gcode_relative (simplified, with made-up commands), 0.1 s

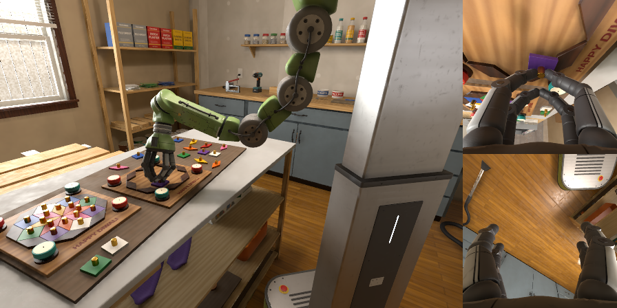R 315 -425 148, 0 0 -100, 0 100 0, 126, tips 18 -74 147, 18 74 147, -18 74 147, -18 -74 147. L 137 650 62, -36 18 -91, -44 -90 0, 8, tips 18 13 146, 18 -10 146, -18 -6 145, -18 6 145. Base. Camera -613 558 442, 91 -19 -37, -20 -98 2

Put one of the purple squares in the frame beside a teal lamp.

T2 G91 G1 X-0.1 Y1.1 Z-0.9 A0.0 B0.0 C-0.2 S0.0
